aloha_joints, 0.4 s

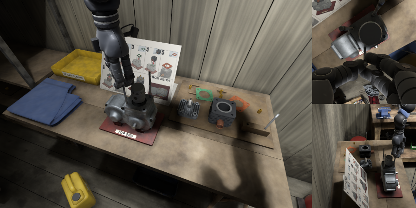R joints 136 0 -104 114 -56 35 -19, 498 217 284, 0 0 -100, -67 -74 -1, 0, tips 0 -8 175, 15 10 178, -15 2 175. Torso joints 612. Base. Camera 133 16 607, 66 14 -74, 21 -98 0
[2.374, 0.007, -1.823, 1.995, -0.982, 0.619, -0.327, 0.00, 0.000, -0.008, 0.175, 0.015, 0.010, 0.178, -0.015, 0.002, 0.175, 0.612, 0.000, 0.000, 0.000]

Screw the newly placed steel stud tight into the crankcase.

[2.302, 0.020, -1.758, 1.979, -1.089, 0.592, 0.468, 0.00, 0.000, 0.007, 0.167, 0.015, -0.006, 0.171, -0.015, -0.005, 0.172, 0.611, 0.000, 0.000, 0.000]
